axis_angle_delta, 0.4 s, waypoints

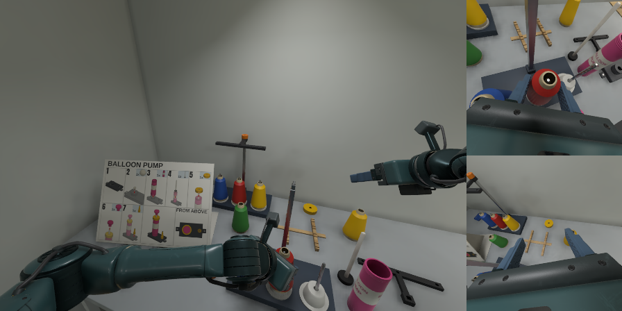R 485 -401 316, 79 0 -61, -1 -100 0, 80. L 414 -162 123, 42 -58 -70, -81 -58 0, 53. Base. Head -5 24. Camera 121 -8 558, 91 -8 -41, -9 -100 0

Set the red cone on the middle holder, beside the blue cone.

right position: 0.0 0.0 0.0
left position: 0.0 0.1 -1.7; gripper: 4.3
base: 0.0 0.0 0.0
